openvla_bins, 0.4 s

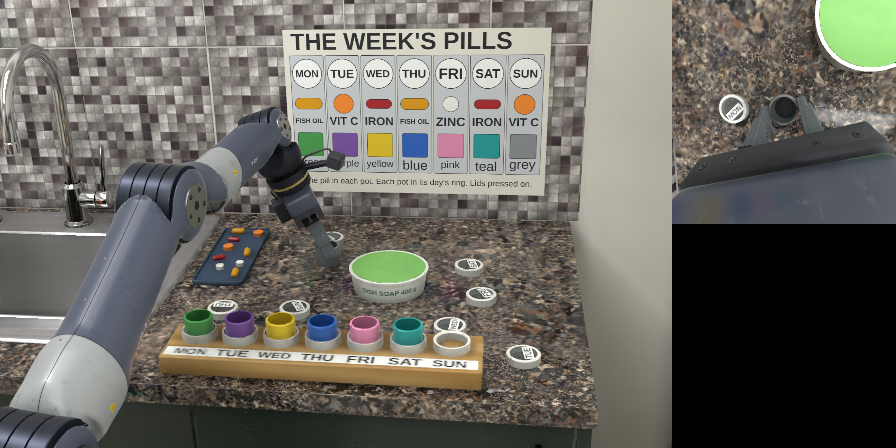R -17 36 1591, 43 80 42, 18 38 -91, 39. Base. Camera 1535, -4 -92 -39

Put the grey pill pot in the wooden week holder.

132 106 108 128 128 128 65 128 128 128
